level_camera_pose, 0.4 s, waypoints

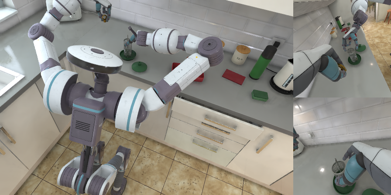R -66 900 1289, -60 73 33, 48 1 87, 50, tips 21 10 153, 21 106 155, 9 54 92. L -253 794 1390, 0 99 -11, -100 0 5, 2, tips 22 -43 153, 24 -75 155, 9 -56 78. Camera 1958, 5 76 64, 100 -6 0
R483725572440573533548501587050t500500500i500500500m500500500 L437699598500599489400500505002t500500500i500500500m500500500

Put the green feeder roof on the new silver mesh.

R495721560440573533548501588030t501514500i501485500 L437698597500599489400500505000t502484495i503517494
